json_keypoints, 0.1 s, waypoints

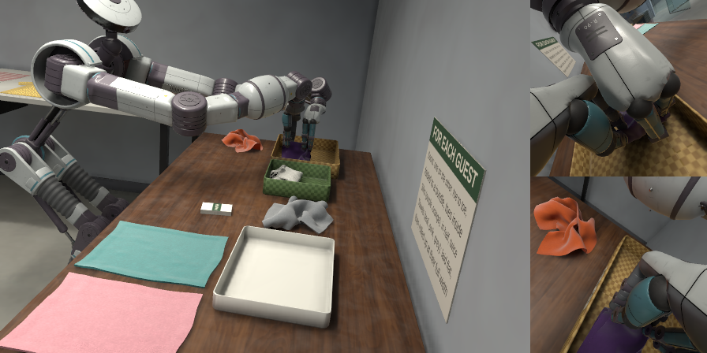R 868 78 883, 0 -20 -98, 0 98 -20, 0, tips 18 45 154, 30 60 154, 6 65 154. L 946 75 883, 0 -18 -98, 0 98 -18, 0, tips 21 -44 153, 30 -64 155, 6 -62 154. Base. Camera 1016 -1830 1402, -11 94 -33, 98 15 9
{"right": {"points": [867.3, 102.7, 1000.0, 867.6, 68.5, 884.6, 867.6, 88.0, 880.5], "thumb": [18.3, 44.9, 154.4], "index": [30.2, 60.4, 154.2], "middle": [6.0, 64.7, 154.1]}, "left": {"points": [946.3, 97.1, 1000.8, 946.1, 84.9, 881.0, 946.1, 65.2, 884.6], "thumb": [21.5, -44.2, 153.1], "index": [30.0, -63.9, 155.1], "middle": [6.4, -62.0, 154.3]}, "base": [0.0, 0.0, 0.000]}

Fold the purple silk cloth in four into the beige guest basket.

{"right": {"points": [870.2, 119.5, 989.8, 870.4, 83.8, 874.7, 870.3, 103.9, 870.3], "thumb": [23.3, 66.1, 147.7], "index": [29.2, 50.7, 150.2], "middle": [6.4, 60.1, 151.5]}, "left": {"points": [944.1, 111.4, 990.9, 943.9, 99.7, 871.0, 943.9, 80.1, 874.6], "thumb": [23.2, -59.1, 148.4], "index": [28.8, -53.4, 151.0], "middle": [6.6, -58.2, 152.6]}, "base": [0.3, 0.1, 0.000]}
